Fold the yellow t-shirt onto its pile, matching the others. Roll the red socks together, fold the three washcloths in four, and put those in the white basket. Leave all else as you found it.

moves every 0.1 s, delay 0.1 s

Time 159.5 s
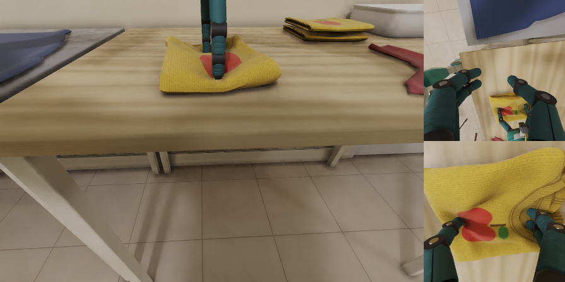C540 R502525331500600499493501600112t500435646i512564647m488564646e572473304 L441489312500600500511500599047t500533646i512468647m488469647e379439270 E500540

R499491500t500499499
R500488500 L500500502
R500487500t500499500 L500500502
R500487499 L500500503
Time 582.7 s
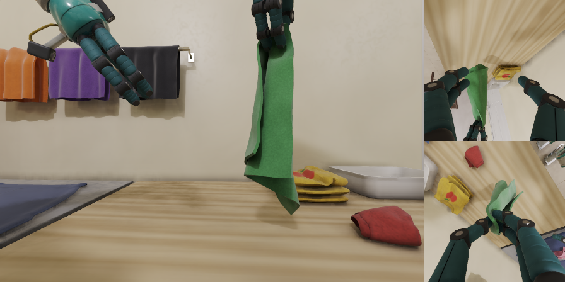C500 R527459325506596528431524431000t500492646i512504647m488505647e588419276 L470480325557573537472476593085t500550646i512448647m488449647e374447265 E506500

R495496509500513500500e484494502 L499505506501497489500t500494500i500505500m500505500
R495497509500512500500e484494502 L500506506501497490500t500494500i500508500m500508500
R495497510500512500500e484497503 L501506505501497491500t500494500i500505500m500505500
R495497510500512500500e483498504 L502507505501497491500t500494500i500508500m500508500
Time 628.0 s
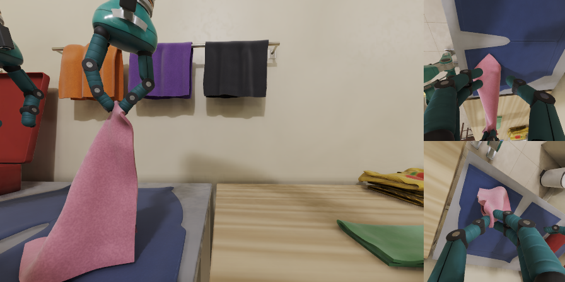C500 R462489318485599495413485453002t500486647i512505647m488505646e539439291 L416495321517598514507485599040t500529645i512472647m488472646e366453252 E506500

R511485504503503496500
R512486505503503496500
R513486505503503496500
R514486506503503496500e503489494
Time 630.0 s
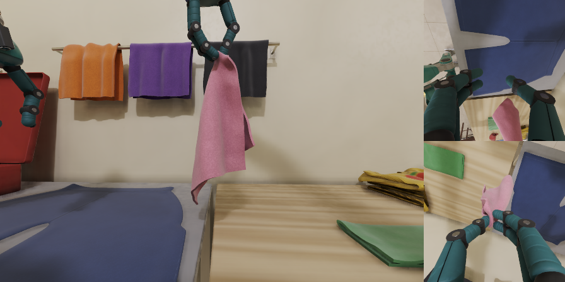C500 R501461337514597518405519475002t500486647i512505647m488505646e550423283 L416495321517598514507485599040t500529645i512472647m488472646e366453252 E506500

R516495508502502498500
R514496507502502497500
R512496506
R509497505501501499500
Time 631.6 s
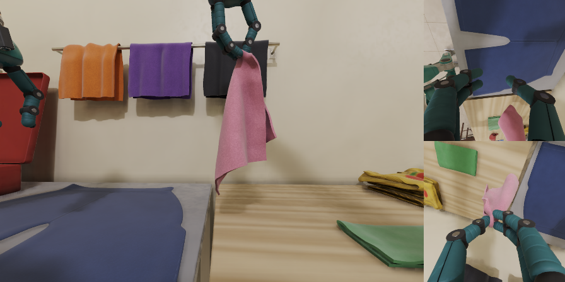C500 R512458343520596521405524479002t500486647i512505647m488505646e554423283 L416495321517598514507485599040t500529645i512472647m488472646e366453252 E506500

hold
hold
hold
hold
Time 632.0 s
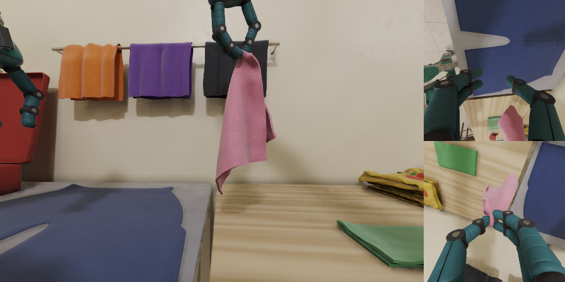C500 R512458343520596521405524479002t500486647i512505647m488505646e554423283 L416495321517598514507485599040t500529645i512472647m488472646e366453252 E506500

hold
hold
hold
hold
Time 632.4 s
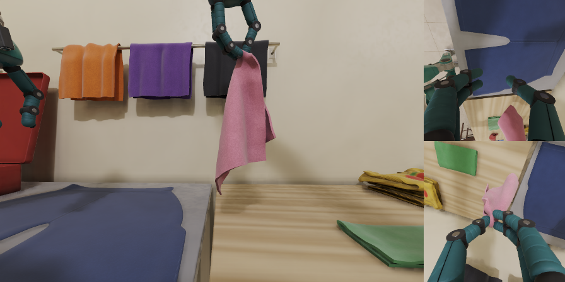C500 R512458343520596521405524479002t500486647i512505647m488505646e554423283 L416495321517598514507485599040t500529645i512472647m488472646e366453252 E506500

hold
hold
hold
hold
hold
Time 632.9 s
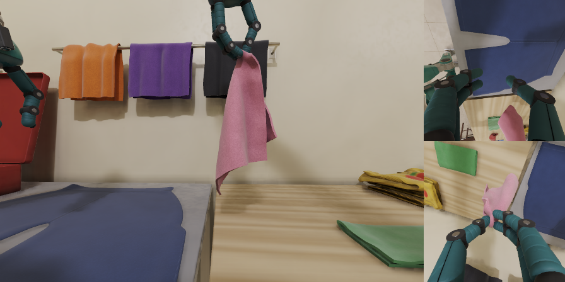C500 R512458343520596521405524479002t500486647i512505647m488505646e554423283 L416495321517598514507485599040t500529645i512472647m488472646e366453252 E506500

hold
hold
hold
hold
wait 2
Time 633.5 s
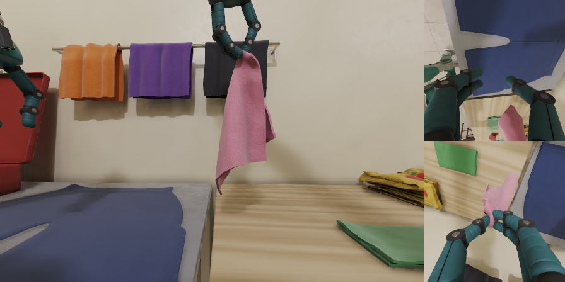C500 R512458343520596521405524479002t500486647i512505647m488505646e554423283 L416495321517598514507485599040t500529645i512472647m488472646e366453252 E506500

hold
hold
hold
hold
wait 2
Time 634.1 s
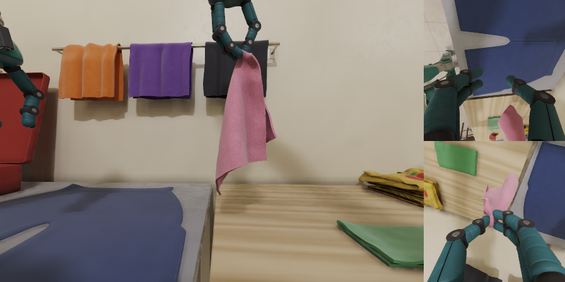C500 R512458343520596521405524479002t500486647i512505647m488505646e554423283 L416495321517598514507485599040t500529645i512472647m488472646e366453252 E506500

hold
hold
hold
hold
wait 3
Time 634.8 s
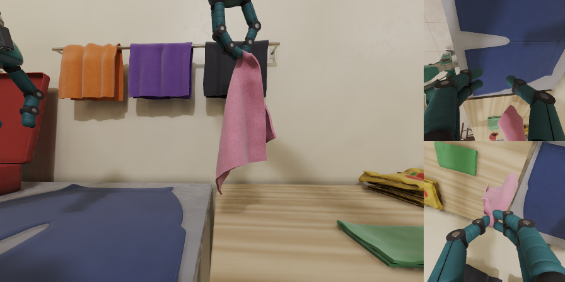C500 R512458343520596521405524479002t500486647i512505647m488505646e554423283 L416495321517598514507485599040t500529645i512472647m488472646e366453252 E506500

hold
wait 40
R500499500500501500500 L501500500t500499500i500501500m500501500
R500500501500502500500 L502500500500500499500t500494499i500505499m500504499
R501500501501503500500 L504500500500499497500t500497500i500502500m500502500
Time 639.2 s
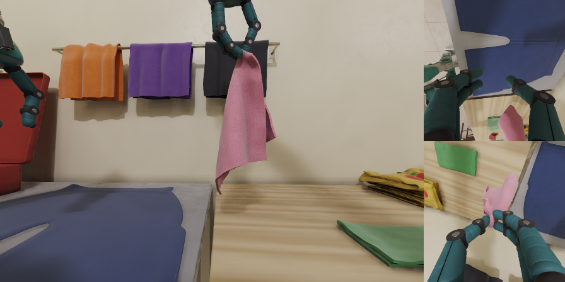C500 R512458343520596521405524480002t500486647i512505647m488505646e553423283 L417495321517598514507485599039t500529645i512472647m488472646e366453252 E506500

R501501500501504501500 L504500500500499496500t500492498i500507499m500506499
R501500500500505501500 L506500500500499496500t500502500i500499500m500500501
R502500500500506501500 L508500500500498495500
R502501500501507501500 L509500500500498493500t500504501
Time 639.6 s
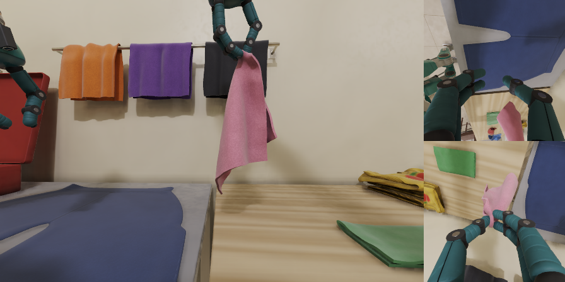C500 R512458343520596520404523486002t500486647i512505647m488505646e553423283 L419495321522596514504485599031t500524644i512476646m488476646e365453252 E506500

R502501500501508502500 L511500499501498492500
R503501501500509502500 L513500499501498491500
R503501501500510503500e500499499 L515500500500498490500
R502501501501510503500 L516501500500497489500
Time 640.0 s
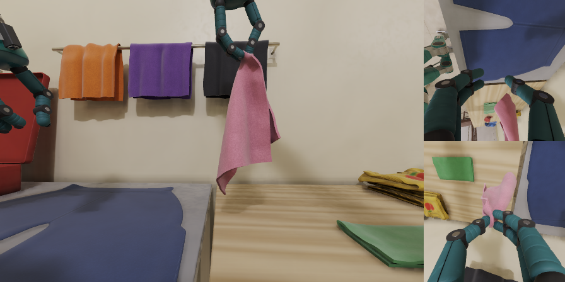C500 R514458344519596518402520499002t500486647i512505647m488505646e554424283 L425495321534593516499484599036t500527645i512474646m488475647e365453250 E506500

R503501500501511502500 L516501500501497489500
R503501500501511502500 L516500500501497490500
R503501501501510502500 L517500500501497490500
R503501501501510503500 L518501499501498489500
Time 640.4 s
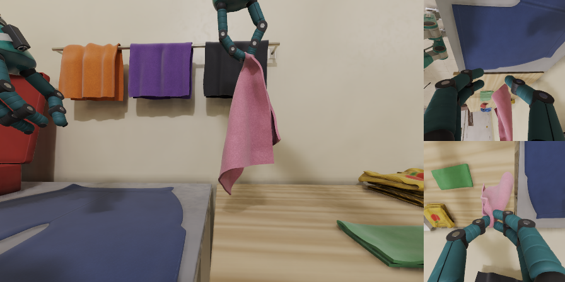C500 R515459344519597517402516515002t500486647i512505647m488505646e554423283 L432495321547586518492484598036t500527645i512474646m488475647e365453248 E506500

R503501501500511503500 L517501500501498489500
R503501501500511502500 L517500500500497489500
R503502501501511502500 L518500500500497489500
R503501500501510503500 L519501500501497490500
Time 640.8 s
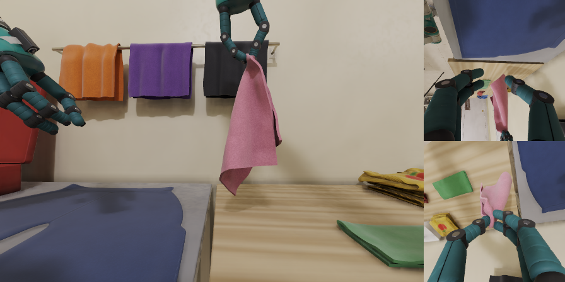C500 R516459344518597514406512531002t500486647i512505647m488505646e555424283 L441495321560577521485485598036t500527645i512474646m488475647e364453246 E506500

R503501500501510503500 L520501500501498490500
R503501501501511502500 L520501500501498489500
R503501501500511502500e500498498 L519501500501497489500
R503501500500510503500 L519501500500497490500
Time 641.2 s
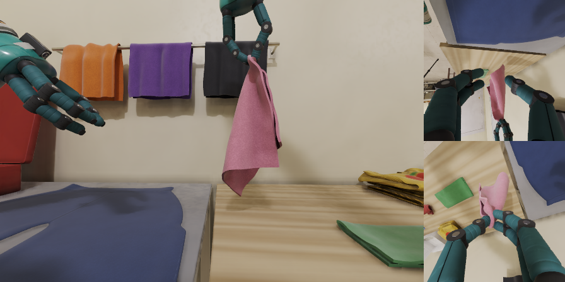C500 R517460344516598513411508546001t500486647i512505647m488505646e556424284 L450495321570566525479486597036t500527645i512474646m488475647e364453246 E506500

R502500500501510503500 L520501500500497490500
R503502501501511502500 L522501501501498491500
R503501501501511502500 L522501501501498492500
R503501501501510503500 L522502500500498492500
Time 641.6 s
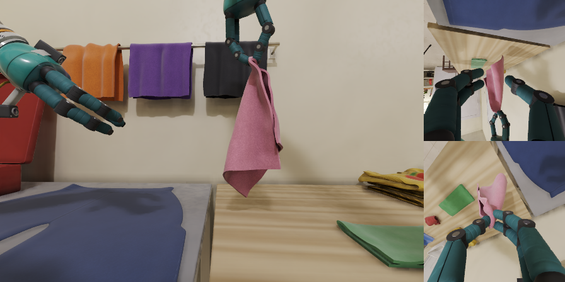C500 R518461345514598512421504561001t500486647i512505648m488505646e557424283 L460496321579555528473489596036t500527645i512474646m488474647e364455250 E506500

R503501500500510503500 L522502500501498493500
R503501500500511502500 L524503500501498493500
R503501501501511502500 L524503501500498493500
R503501501501510503500 L524504502500499493500
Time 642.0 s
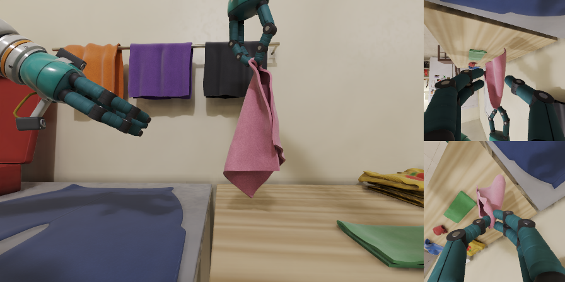C500 R520461345512599511432500573001t500487647i512505648m488505646e559424283 L471497322583546531469492595036t500527645i512474646m488474647e366457256 E506500

R503501500501510503500 L525504502501498493500e506504519
R503501500501511502500 L525504501501498493500
R503501501500510502500e502499498 L525503501501498493500
R502500501500508502500 L520505501500498494500
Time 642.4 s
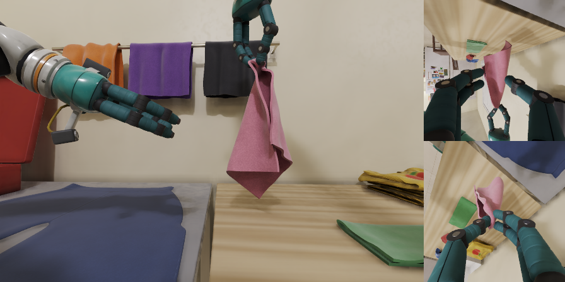C500 R521461345510599510444497583001t500487647i512505648m488505646e561424283 L482498323587536534466495594036t500527645i512474646m488474647e369458265 E506500

R502501500500506502500 L516503500500499495500
R502501500501505501500 L514502500500499496500e511488514
R501501500501506501500 L514502500500499497500e516479515
R502500500500507502500 L516503501501499496500e520479519
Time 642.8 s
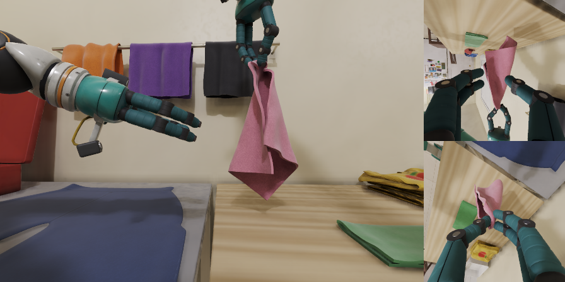C500 R522462345509599510451495587001t500487647i512505648m488505646e562424283 L488499322588531535464497593036t500527645i512474646m488474647e372456270 E506500

R503501501500507502500 L519504502501499495500
R502501501501507502500 L518505502500498496500
R501501500500507501500 L516505501500498496500
R501500500500505501500 L513503500500499496500
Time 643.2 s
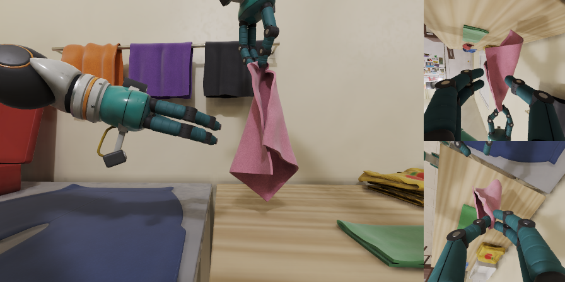C500 R523462345507599510462494592001t500487647i512505648m488505646e563424283 L497500323590524537462499593036t500527645i512474646m488474647e383449281 E506500

R501500500500504501500 L510502501
R501500500500503501500 L507501501500500498500
L505501500
R500500500500501500500
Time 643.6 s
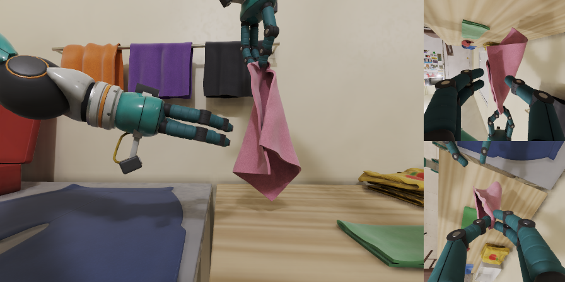C500 R523462345506599509466493594001t500487647i512505648m488505646e564424283 L500501323590521537462500592036t500527645i512474646m488474647e385449284 E506500

L501500500
hold
hold
hold
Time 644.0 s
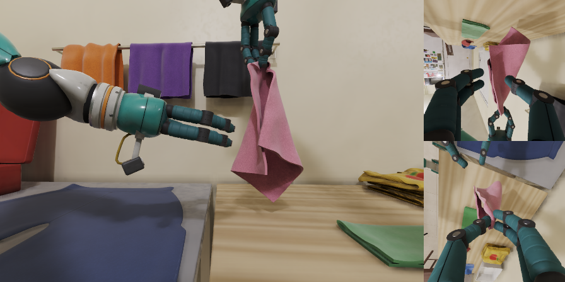C500 R523462345506599509466493594001t500487647i512505648m488505646e564424283 L500501323590521537462500592036t500527645i512474646m488474647e386449285 E506500

hold
hold
hold
hold
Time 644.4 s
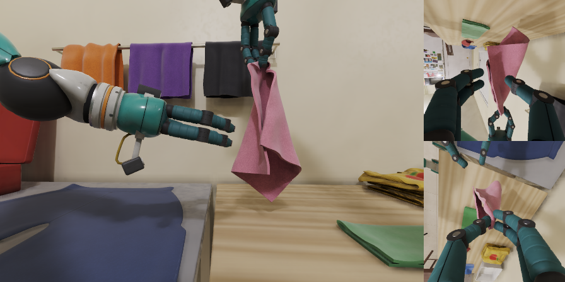C500 R523462345506599509466493594001t500487647i512505648m488505646e564424283 L500501323590521537462500592036t500527645i512474646m488474647e386449285 E506500

hold
hold
hold
R500500500500501500500
R500500500501502500500 L500500500500499500500
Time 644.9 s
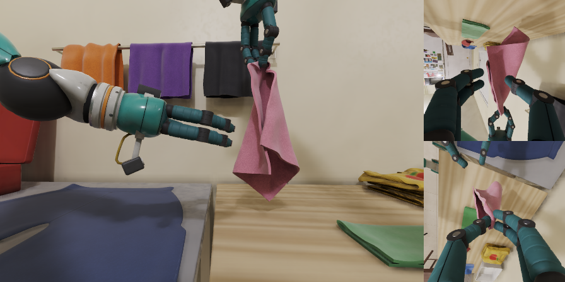C500 R523462345506599509466493594001t500487647i512505648m488505646e564424283 L500501323590521537462500592036t500527645i512474646m488474647e386449285 E506500

R501500500501503500500
R502499499500505501500 L500501501
R502499499500507501500 L500502501500500499500
R502499499500509501500 L500502501500499499500
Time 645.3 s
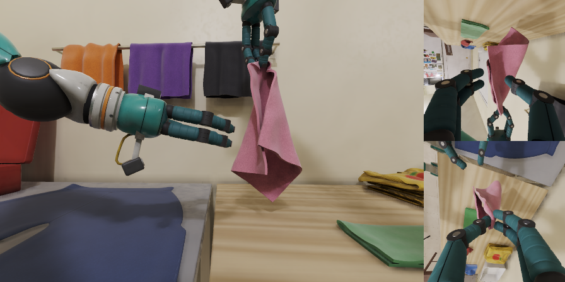C500 R523462345506599510472492596001t500487647i512505648m488505646e564424283 L500501324590521538461500592036t500527645i512474646m488474647e386449285 E506500

R503499499500510501500 L500502502
R504499499501511501500e501495496 L500502502501499500500
R504499499501512501500 L500502502501499499500e504499503
R503499499500513501500 L500502501
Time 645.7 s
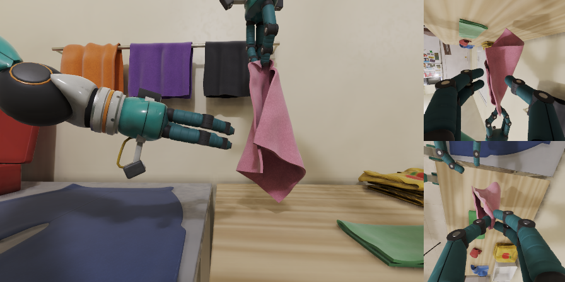C500 R525462345506599510488491599000t500487647i512505648m488505646e565422281 L500502324590520540460500591036t500527645i512474646m488474647e387450286 E506500

R503499499500513501500 L500503502500499500500
R503499499501512501500 L500503502500499500500
R504498499501512501500 L500502502500499499500
R504499499500512501500 L500502502500499499500
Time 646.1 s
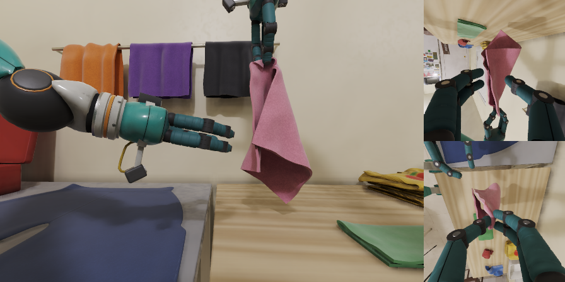C500 R526461344506599510507490599000t500488646i512505648m488505646e566421280 L500503325589519541459500591036t500527645i512474646m488474647e388450287 E506500

R503499499500513501500 L500503502501499499500
R503499499501513501500 L500503502
R503499498501512501500 L500502502500499500500
R504498498500512501500 L500502502500498500500
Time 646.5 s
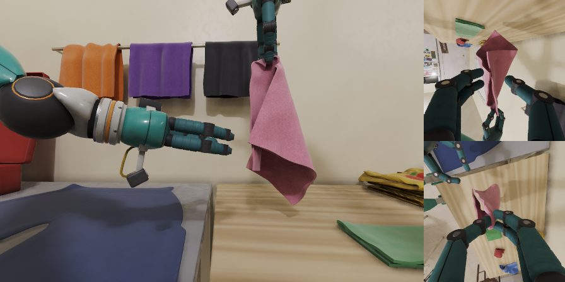C500 R528461344507599509526489596000t500488646i512505648m488505646e567421280 L500505326589518542457500590036t500527645i512474646m488474647e388451288 E506500

R504498499500512501500 L500502502
R503499500501513501500 L500503502500499499500
R503499499501513501500e501496496 L500502502
R503499498501512501500 L500502502501499499500
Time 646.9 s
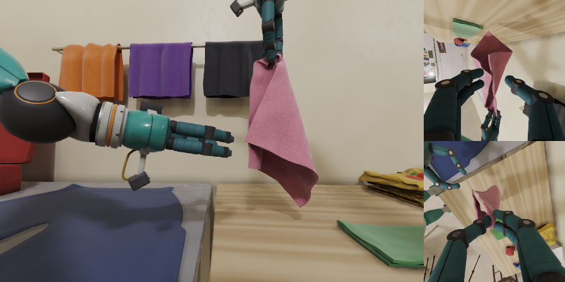C500 R529460343507599509544489589000t500488646i512505648m488505646e568420279 L500506327588517544456500590036t500527645i512474646m488474647e389451289 E506500

R503498498500512501500 L500502502
R504499499500513501500 L500503502500499499500
R503499499501513501500 L500503502
R503499499501512501500 L500503502500499500500
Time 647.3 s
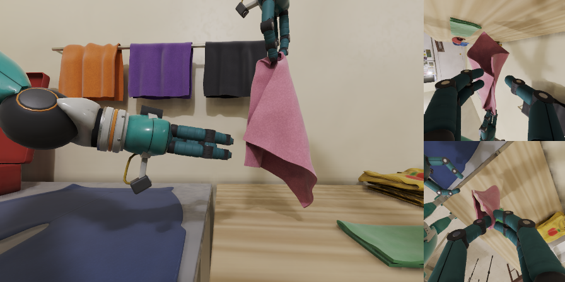C500 R531460343507599508561489579000t500488646i512505648m488505646e568419278 L500507328588516545454500589036t500527645i512474646m488474647e390453290 E506500

R504498499500512501500 L500502501501499500500
R504498499500512501500 L500502501501499499500
R503499499501512501500 L500502502500499499500
R503499499501512501500 L500502502
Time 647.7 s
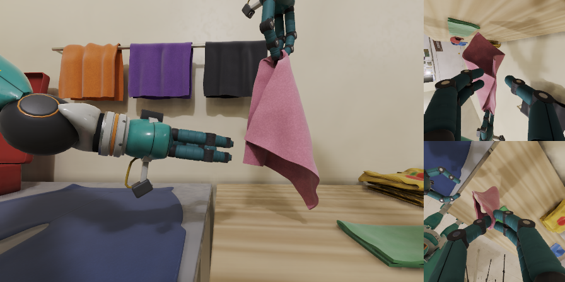C500 R532459342507599508574490566000t500488646i512505648m488505646e569419277 L500508329587514546453500588036t500527645i512474646m488474647e390453291 E506500

R503499499500511501500 L500502502500499500500
R503499499500509501500 L500502502
R502499499500507501500 L500502501500499499500
R501499499500506501500 L500501501
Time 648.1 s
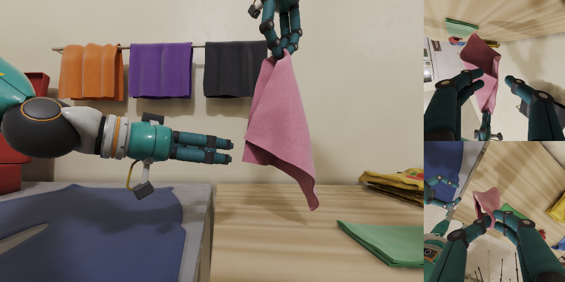C500 R534459342507599508584490553000t500488646i512505648m488505646e570418276 L500508330587514548452500588036t500527645i512474646m488474647e391454292 E506500

R501500500501504500500
R501500500501502500500
R500500500500501500500 L500501500
hold
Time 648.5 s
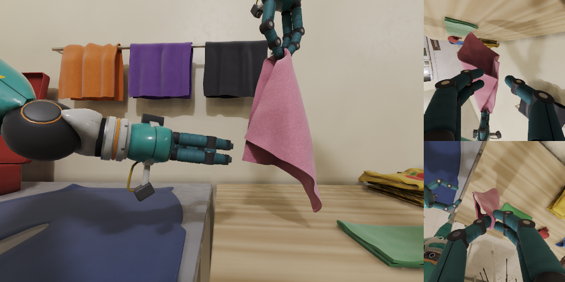C500 R534459342507599508586490549000t500488646i512505648m488505646e571418276 L500509330587514548452500588036t500527645i512474646m488474647e391455292 E506500

L500500500
hold
hold
hold
